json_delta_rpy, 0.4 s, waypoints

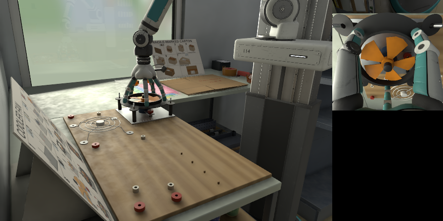R 357 -417 910, 0 0 -100, 93 36 0, 158, tips 0 -90 147, 85 -28 147, 53 72 147, -53 72 147, -85 -28 147. Base. Camera 1072 445 1243, -66 -67 -33, -71 70 1

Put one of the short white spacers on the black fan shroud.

{"arm": {"position": {"x": 2.4, "y": -1.3, "z": 25.3}, "rotation": {"roll": 0.0, "pitch": 0.0, "yaw": 0.5}, "thumb": {"thumb_x": 0.0, "thumb_y": -0.3, "thumb_z": -0.1}, "index": {"index_x": 0.3, "index_y": 0.1, "index_z": 0.0}, "middle": {"middle_x": 0.2, "middle_y": -0.8, "middle_z": 0.0}, "ring": {"ring_x": -0.2, "ring_y": -0.2, "ring_z": 0.3}, "little": {"little_x": -0.4, "little_y": 0.1, "little_z": 0.3}}}
